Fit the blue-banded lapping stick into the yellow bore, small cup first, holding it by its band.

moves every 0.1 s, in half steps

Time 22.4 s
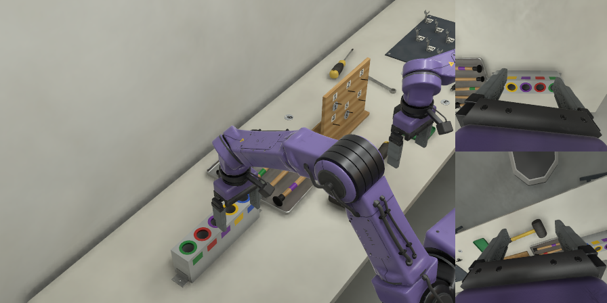C542 R593741507500600500423500437094e673682531 L491761482500600500423500437094e540670425

hold
B505500495
B517500483
B532499468
R495504511 L497506512 B545498454
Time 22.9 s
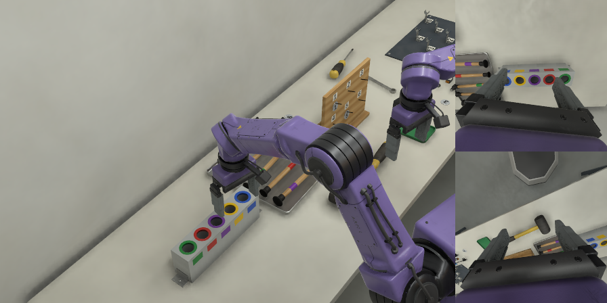C542 R593740515500600501419500442094e674682534 L490761497500600501419500442094e536670434

B554497446
B557497445
R504500502 B553498449
B544498457
B530499469
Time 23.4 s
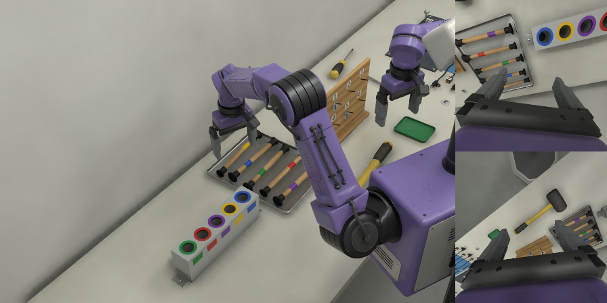C542 R595741545500600500409500458094e679682547 L490762546500600500409500458094e524670474

L502494491 B514500486
R499496492
R499496489
L498498493
L499502502
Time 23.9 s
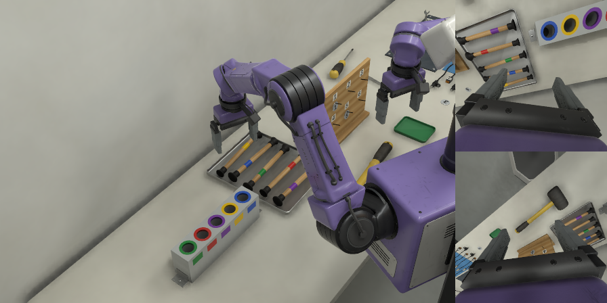C542 R596741545500600501409500458094e679682548 L491761547500600500409500458094e523670479

hold
hold
hold
hold
hold
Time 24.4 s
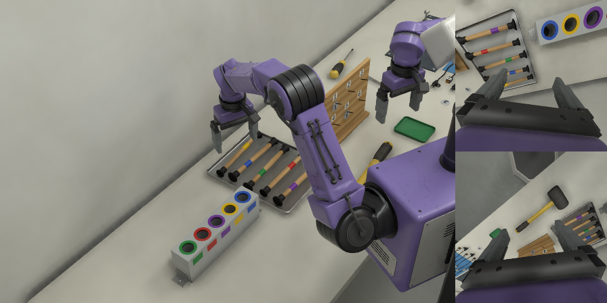C542 R596741545500600500409500459094e679682548 L491761548500600500409500458094e523670479

hold
L503508515503508500492
L506514526506518500483
L509524542508530499500
L511532552511538499491
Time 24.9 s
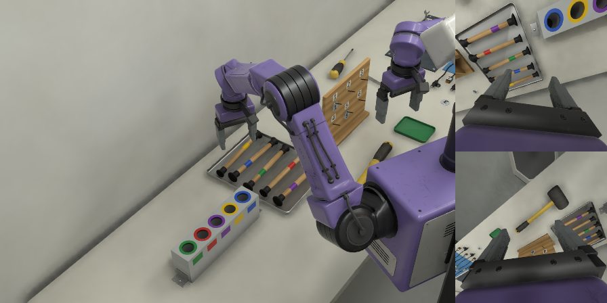C542 R596741545500600500409500459094e679682548 L492765553501600504404502471068e522672481

L513538556513542498500
L512538554515542497492
L510540547515542497500
L511540543514542499491
L510542537514544499500
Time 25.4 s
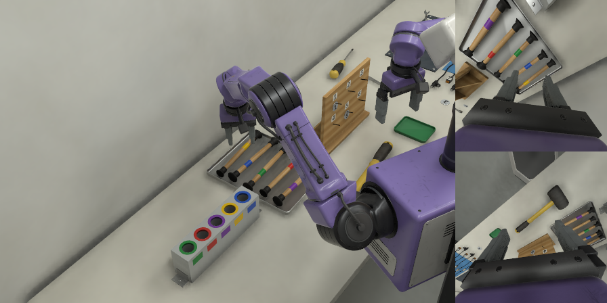C542 R596741546500600500409500459094e679682548 L495774565506599513400505505051e514679486

L510542537514544499492
L510544532514542499500
L508544528514542499497
L507544522515542497500
L506546518515542497500
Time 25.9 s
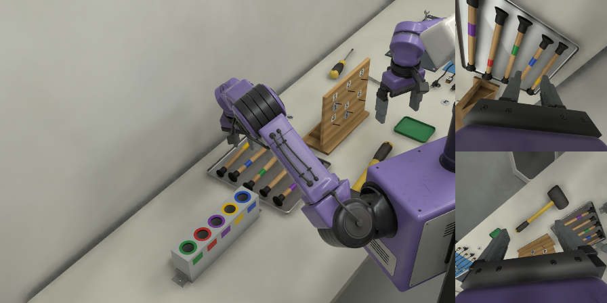C542 R596741546500600500409500459094e679682548 L497783571512597520407504537040e506688489

L504548514515542497500
L504548511514542499500
L502538507511534499500
L503528503508524499500
L502514501506512500500
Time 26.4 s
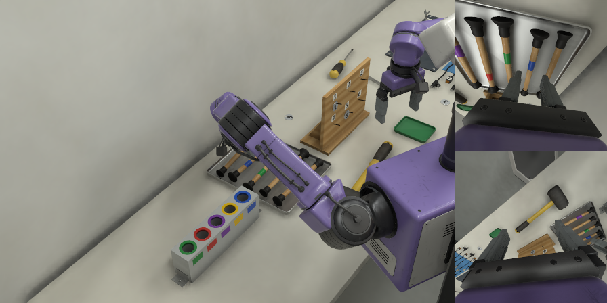C542 R595741546500600500409500459094e679682548 L498793574520595524422501563040e498697489

hold
hold
hold
L501514498
L503532497
L503548497
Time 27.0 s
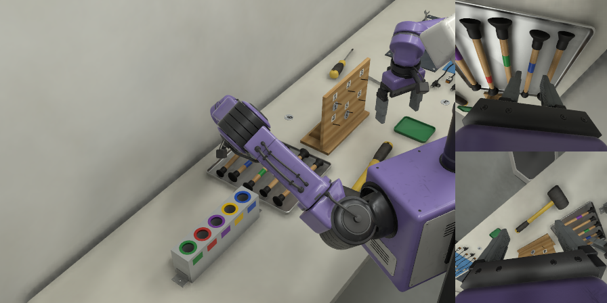C542 R596741546500600500409500459094e679682548 L498796573521595525423500564040e497699490

L500554500500502500500
L500546500
L500534500
L501518498
hold
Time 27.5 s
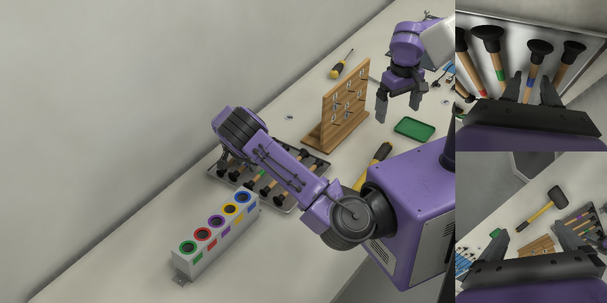C542 R596741546500600500409500459094e679682548 L498806573521595525424500565040e496705492

hold
L500500500500500500460
hold
hold
hold
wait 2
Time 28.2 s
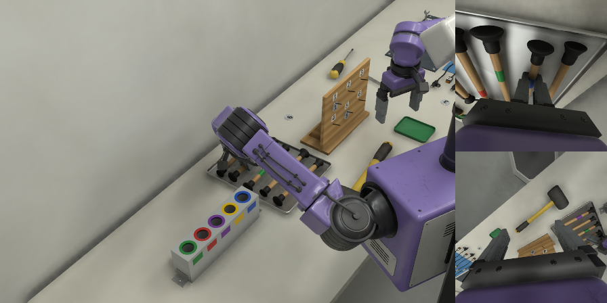C542 R596741546500600500409500459094e679682548 L498806573521595525424500565014e496705492

L500476500499500502500
L500448500497500503500
L502418501488500511500
L502406501477500517500
L503410503475500520500
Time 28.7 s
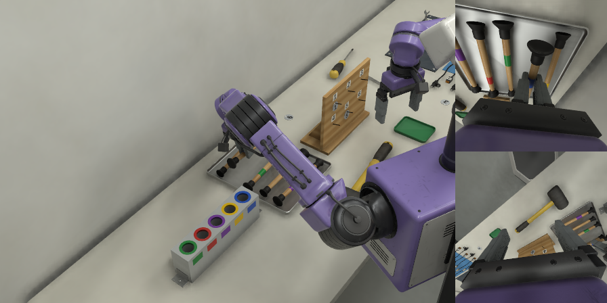C542 R595741545500600500409500459094e679682548 L498791573514598517424500565014e502697492

L503428503479500516500
L502458501487500510500
hold
L497496500499500502500
hold
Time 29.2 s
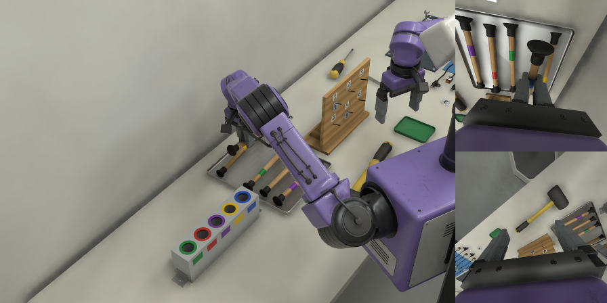C542 R595741546500600500409500459094e679682548 L498784574508599509424500565014e508692495

hold
L498478487495500506500
L492456475487500512500
L485432453479500519500
L479420435471500522500
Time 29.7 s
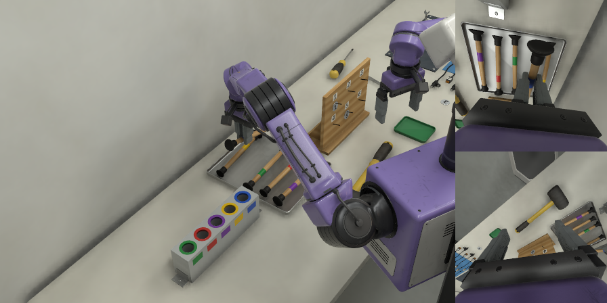C542 R596741546500600500409500459094e679682548 L496775568499600500424499565014e511688493

L476416420468500525500
L471420410467500527500
L469426403467500527500
L468432399465500526500
L469440398464500527500
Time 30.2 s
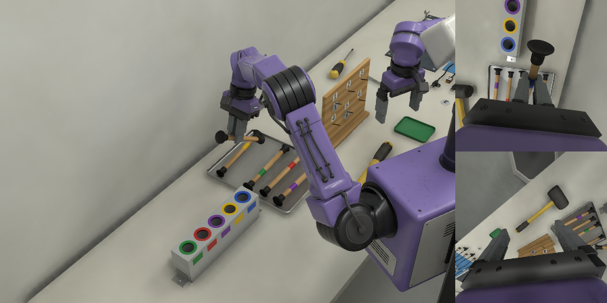C542 R596741546500600500409500459094e679682548 L489758547479595476424499565014e521675486

L470448396464500527500
L472454397465500528500e536470473
L473460399467500527500
L474468404467500527500
L479476411467500527500
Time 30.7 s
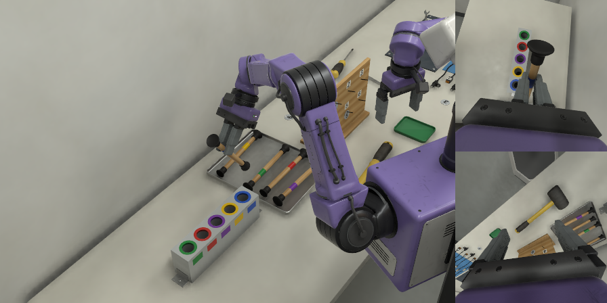C542 R596741545500600500409500459094e679682548 L483749524459578453425500566014e529668479

L484482420467498527500
L489486433467498527500
L494494445467500527500
L499500457467500527500
L506508474467500527500
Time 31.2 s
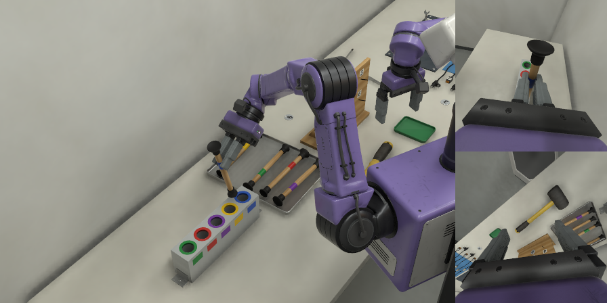C542 R596741546500600500409500459094e679682548 L481747510445553436424500565014e540668483

L513512490468500525500e527534557
L514512502473500522500e511532549
L512510508481500516500e501526535
L505506507491500508500
hold
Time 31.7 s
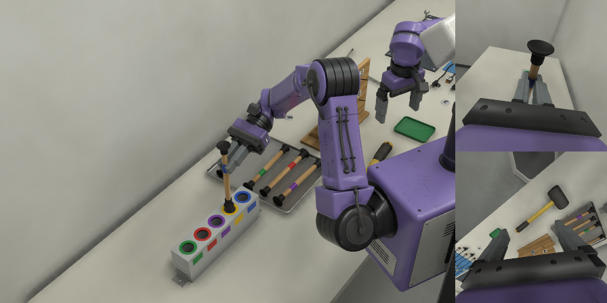C542 R596741546500600500409500459094e679682548 L483749511439534429424500565014e543674493

L500500500
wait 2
L502504501
L503510500e486502501
L503518500e476504503
L500522500e473506504
